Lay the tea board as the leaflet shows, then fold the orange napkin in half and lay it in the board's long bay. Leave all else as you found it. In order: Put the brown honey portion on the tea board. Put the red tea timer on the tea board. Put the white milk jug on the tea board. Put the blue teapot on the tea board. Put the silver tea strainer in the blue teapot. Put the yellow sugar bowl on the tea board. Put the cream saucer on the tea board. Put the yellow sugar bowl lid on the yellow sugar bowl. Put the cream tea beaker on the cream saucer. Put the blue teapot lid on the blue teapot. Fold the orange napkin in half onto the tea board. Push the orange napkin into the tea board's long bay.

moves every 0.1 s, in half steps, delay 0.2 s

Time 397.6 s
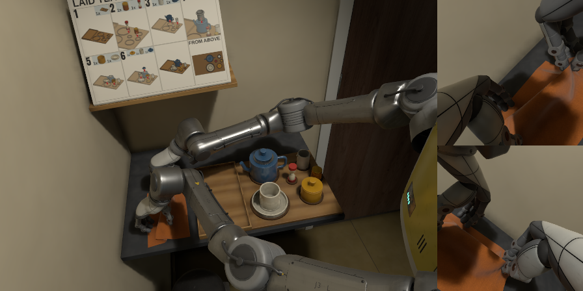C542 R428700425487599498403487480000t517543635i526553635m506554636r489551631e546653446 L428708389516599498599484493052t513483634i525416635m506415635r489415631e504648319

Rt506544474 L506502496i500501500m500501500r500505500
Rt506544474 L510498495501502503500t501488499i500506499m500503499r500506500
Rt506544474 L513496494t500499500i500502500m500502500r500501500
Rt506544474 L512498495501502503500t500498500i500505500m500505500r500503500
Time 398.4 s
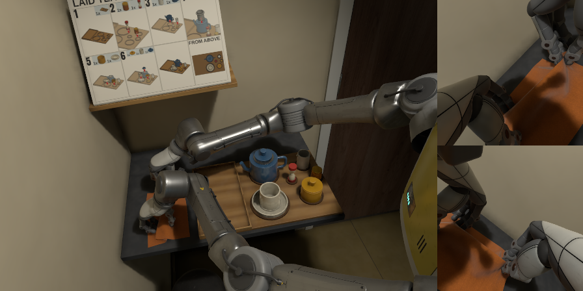C542 R428700425487599498403487480000t517543635i526553635m506554636r489551631e546653446 L430709389513599499599487490035t514475634i525424636m506423635r489425631e503651315

Rt506544474 L511498497501504503500i500505500m500505500r500505500
Rt506544474 L511498497501504503500t501497500m500504500
Rt506544474 L509498497501502503500t501496500
Rt506544474 L508496494501502503500t501486497i499509498m500504499r500503500
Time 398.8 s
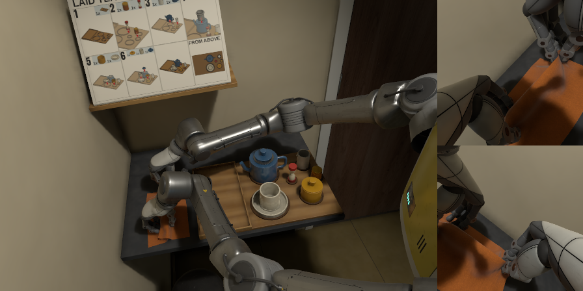C542 R428700424487599498403487480000t517543635i526553635m506554636r489551631e546653446 L432710389511599499599489488026t515472634i525430636m506429635r489430631e503654312

Rt506544474 Lt503471490i498518494m500508497r500505500
Rt506544474 L503498497t504467486i498521492m500510496r500506500
Rt506544474 L503498499500500500500t501483493i499510496m500506498r500505500
Rt506544474 Lt499494499i499505499m500501501r500504500
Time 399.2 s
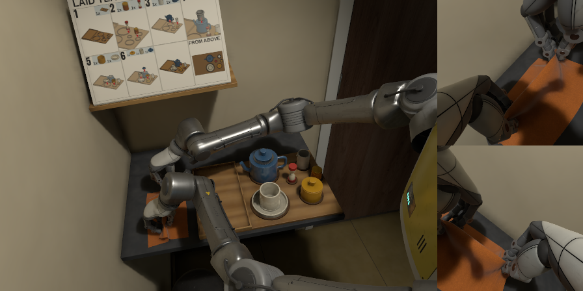C542 R428700424487599498403487480000t517543635i526553635m506554636r489551631e546653446 L432710389510600499599490487000t518454630i524440633m506436633r489434632e503655310

Rt506544474 Lt498501501i499503500m500499502r500503500
Rt506544474 Lt498503501i500502500r500503500
Rt506544474 Lt498504502m500500501r500504500
Rt506544474 Lt498504502i500500501
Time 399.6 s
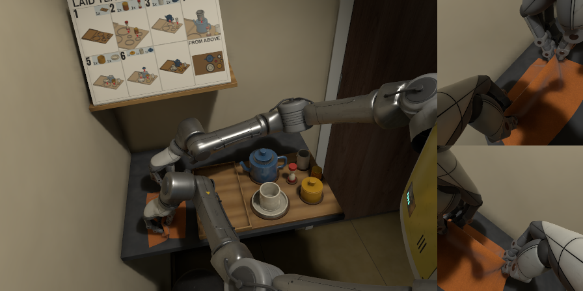C542 R428700425487599498403487480000t517543635i526553635m506554636r489551631e546653446 L432710389510600499599490487001t518456631i524440634m506436634r489439632e503655311

Rt506544474 Lt499504502
Rt506544474 Lt499503501
Rt506544474 Lr500501500
Rt506544474 Lt500498500i500502500m500501500
Rt506544474 Lt501484495i499509497m500505499
Rt506544474 Lt503470486i498517492m500510496r500501500
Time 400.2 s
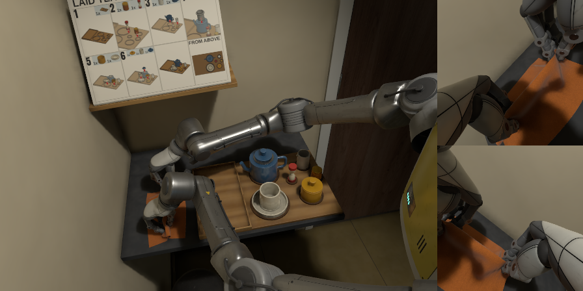C542 R428700425487599498403487480000t517543635i526553635m506554636r489551631e546653446 L432710389510600499599490487006t517461633i524440635m506437635r489442632e503655311

Rt506544474 Lt505464479i497522489m499512494r500502500
Rt506544474 Lt504464480m499510495
Rt506544474 L504492495501498504500t504466480i495523489
Rt506544474 L504486495501498511500t504467481i496525488r500501500
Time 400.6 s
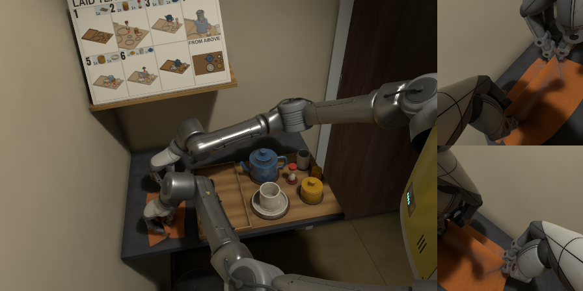C542 R428700425487599498403487480000t517543635i526553635m506554636r489551631e546653446 L432710389510600499599490487000t518454632i524440635m506444632r489444632e503655311

Rt506544474 L506480494501498517500t504466480i496527487m500509496r500502500
Rt506544474 L507476492502498520500t504466480
Rt506544474 L505478491503496518500t504466480
Rt506544474 L504482493502498513500t504466480r500501500
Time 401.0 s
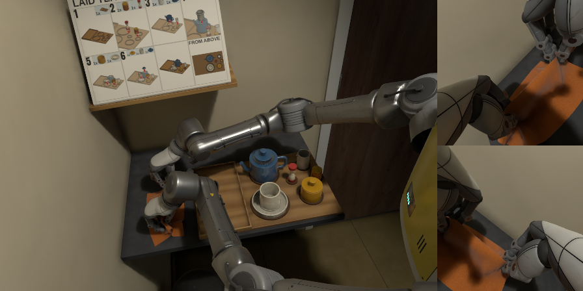C542 R428700425488599497403487480000t517543635i526553635m506554636r489551631e546653446 L433706388500600500599500489000t518453631i525440636m506443633r489446632e503658306

Rt506544474 L504490495501500509500t504466480m500510496
Rt506544474 L503496497t504466480
Rt506544474 Lt504466480i494527487
Rt506544474 Lt504466480r500501500
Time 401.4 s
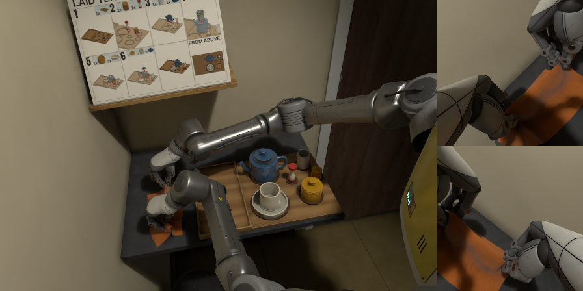C542 R428700425487599498403487480000t517543635i526553635m506554636r489551631e546653446 L433704387491600501599509490000t518453632i525440636m506444633r489447632e503660304

Rt506544474 Lt504465480i494527487
Rt506544474 Lt504465480i493527487
Rt506544474 Lt504465480m499511495
Rt506544474 L501502496499500497500t505465479i493528486r500501500
Rt506544474 L501508496499498496500t504465480
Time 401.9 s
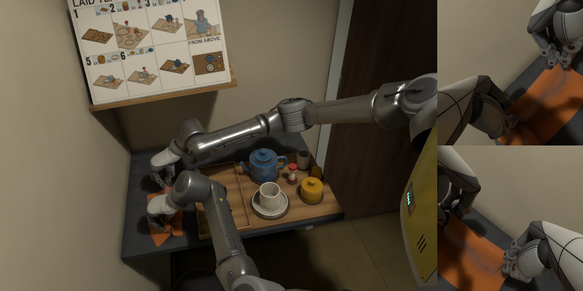C542 R428700424487599498403487480000t517543635i526553635m506554636r489551631e546653446 L433704387492600501599508490000t518453632i526441636m507443634r489448632e503659304

Rt506544474 L503510499500498494500t502477488i496518491m499504497r500494500
Rt506544474 L503510499500498494500t498502499i498497498m500490500r500481502
Rt506544474 L503506497499498496500t496520502i498482500m500481501r500479500
Rt506544474 L504504495499498496500t496525503i496481500m500482501r500486499
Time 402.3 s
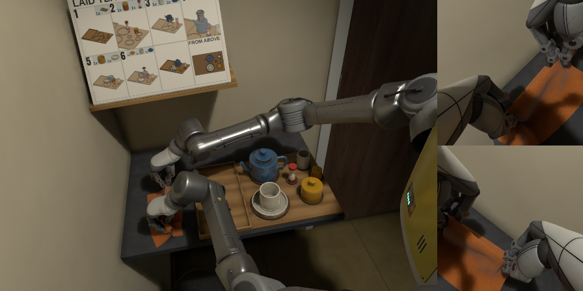C542 R428700425487599498403487480000t517543635i526553635m506554636r489551631e546653446 L433706388496600500600504491000t518452631i529441636m506441634r489441632e503659306

Rt506544474 L503500497501498496500t496522502i498485500m500488501r500491498
Rt506544474 L503500497501498496500t499508500i500496499r500494500
Rt506544474 L504500495499496497500t500501500m500499500r500496500
Rt506544474 L502498494499496497500
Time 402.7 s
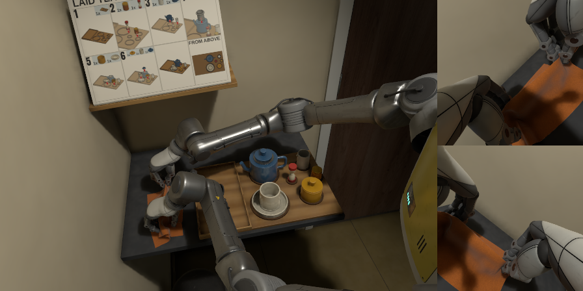C542 R428700424487599498403487480000t517543635i526553635m506554636r489551631e546653446 L433707387499600500600501493037t514476634i524423635m506423635r489425631e503659307

Rt506544474 L502496494501496498500
Rt506544474 L504498495500496500500
Rt506544474 L504498493500494500500
Rt506544474 L503498490500492500500
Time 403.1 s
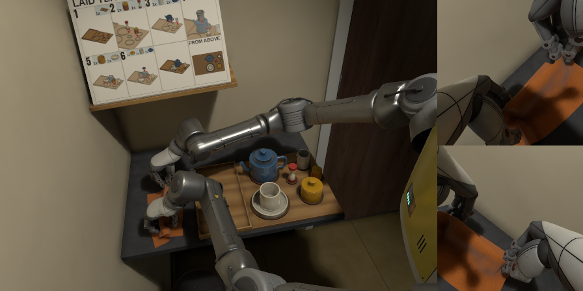C542 R428700425487599498403487480000t517543635i526553635m506554636r489551631e546653446 L433707387500600500600500496036t514475634i525423635m506423635r489423631e504659307

Rt506544474 L504498487500492500500
Rt506544474 L504498487500490500500
Rt506544474 L502498486500488500500
Rt506544474 L504498487500490500500
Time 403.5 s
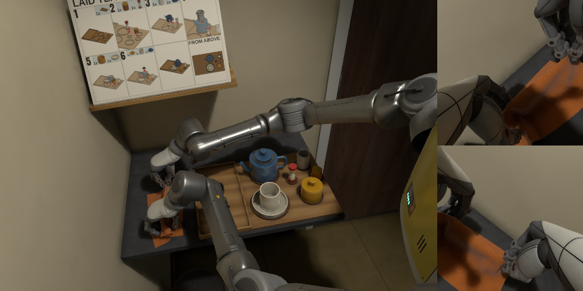C542 R428700425487599498403487480000t517543635i526553635m506554636r489551631e546653446 L434707385500600500600500503036t514475634i525423635m506423635r489423631e504659307

Rt506544474 L504498489500492500500
Rt506544474 L503496490499492502500
Rt506544474
Rt506544474 L503498497
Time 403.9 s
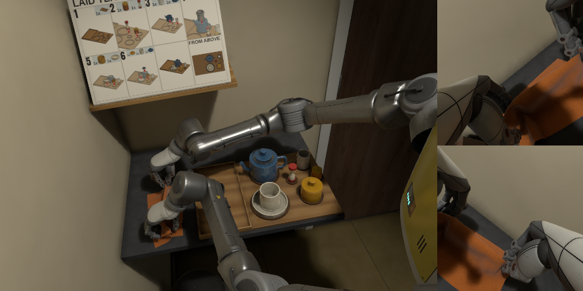C542 R428700424487599498403487480000t517543635i526553635m506554636r489551631e546653446 L434707383500600500599500510036t514475634i525423635m506423635r489423631e505660307

Rt506544474
Rt506544474
Rt506544474 Lt500498500m500501500r500502500
Rt506544474 L501496496500498506500t501495500i500503500m500505500r500505500
Rt506544474 L502496494499494515500
Rt506544474 L502498494498494518500t501496500i500503500m500505500r500505500
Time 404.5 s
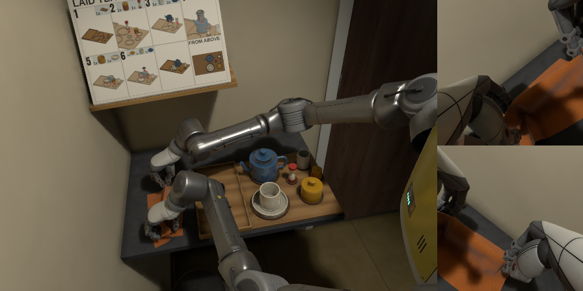C542 R428700425487599498403487480000t517543635i526553635m506554636r489551631e546653446 L434707383499600500599501511035t514474634i525423635m506424635r489424631e505661307

Rt506544474 L502498494498494518500t501497500i500503500m500505500r500505500
Rt506544474 L502500494496494518500t500497500i500503500r500505500
Rt506544474 L499500496497494516500t500497500i500503500m500505500r500505500e502498507
Rt506544474 L499498496499494510500t500497500i500503500m500505500r500505500
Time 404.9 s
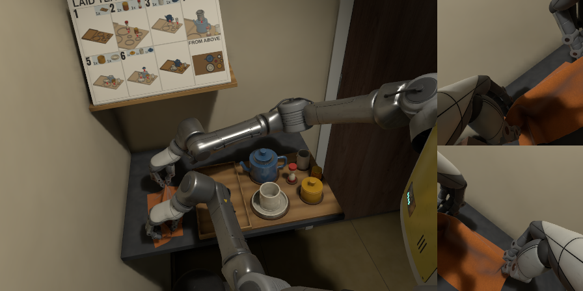C542 R428700424487599498403487480000t517543635i526553635m506554636r489551631e546653446 L433707382486599498598514515024t515469634i525427635m506430635r489431631e506663307

Rt506544474 L497496495501494503500t501497500i500503500m500505500r500505500
Rt506544474 L497498495t501497500i500503500m500505500r500505500
Rt506544474 L497496495t501496500i500503500m500505500r500505500
Rt506544474 L498496493i500503500m500505500r500505500
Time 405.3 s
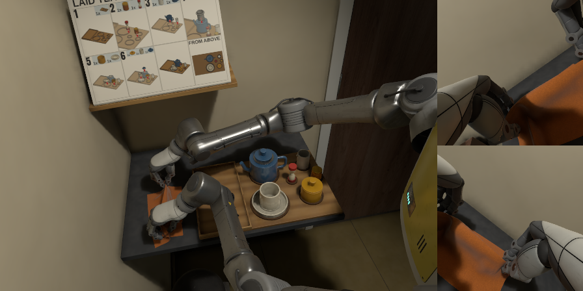C542 R428700425488599498403487480000t517543635i526553635m506554636r489551631e546653446 L432707381480598496596520519016t516466634i525431635m506436635r489437631e506662307

Rt506544474 L498498493t501496500i500504500m500505500r500505500
Rt506544474 L498498493m500505500r500505500
Rt506544474 Lt501496500i500504500m500505500r500505500
Rt506544474 L499496496i500504501m500505500r500505500
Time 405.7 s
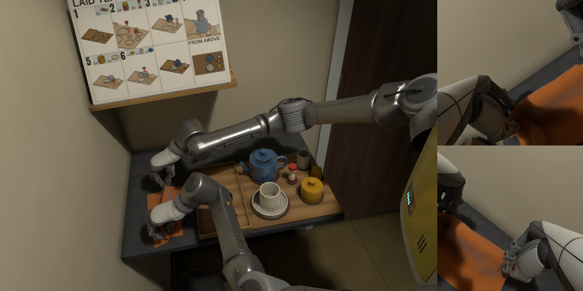C542 R428700424487599498403487480000t517543635i526553635m506554636r489551631e546653446 L431707381481598496596520519006t517461634i525435635m506442635r489443631e506662307

Rt506544474 Lt501496500i500504500m500505499
Rt506544474 Lt501496500i500505500
Rt506544474 Lt501495500i500506500m500503499
Rt506544474 Lt501494500
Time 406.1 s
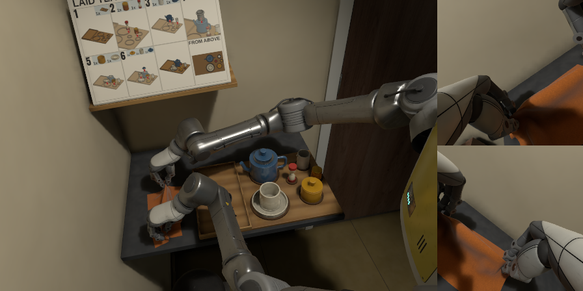C542 R428700424487599498403487480000t517543635i526553635m506554636r489551631e546653446 L431707380481598496596520519000t517459635i525440636m506446636r489449632e506662307

Rt506544474 Li499506499
Rt506544474 Lt501487496i498508497m500506497
Rt506544474 Lt504470487i496517493m499511494
Rt506544474 Lt506456476i494525488m498516491
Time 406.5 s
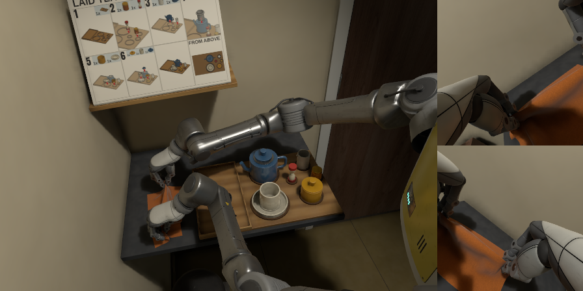C542 R428700425487599498403487480000t517543635i526553635m506554636r489551631e546653446 L431707380481598496596520519000t517458636i525444636m507445637r489449631e506662307

Rt506544474 Lt507454473i492526487m498517490
Rt506544474 Lt507454473
Rt506544474 Lt507454473
Rt506544474 Lt507454473
